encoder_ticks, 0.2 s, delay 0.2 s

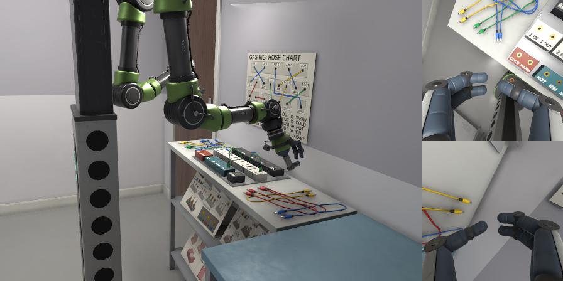R joints -11 1 92 -25 -83 -12, 594 -193 970, 76 -2 -64, 54 56 62, 15, tips 0 -17 130, 12 16 131, -12 16 131. L joints 25 -15 130 25 -104 99, 356 339 1062, 0 30 -95, 46 -85 -27, 16, tips 0 17 129, 12 -16 131, -12 -16 131. Torso joints 814. Base. Camera -215 -1118 1334, 41 88 -24, 91 -42 3
1924,2057,3091,1765,1105,1913,15,0,-17,130,12,16,131,-12,16,131,2328,1876,3527,2332,861,3169,16,0,17,129,12,-16,131,-12,-16,131,814,0,0,2048

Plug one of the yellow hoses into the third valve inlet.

1905,2155,2808,1536,1194,1878,15,0,-18,130,12,16,131,-12,16,130,2328,1876,3528,2332,861,3169,16,0,17,129,12,-16,130,-12,-16,130,814,0,0,2048
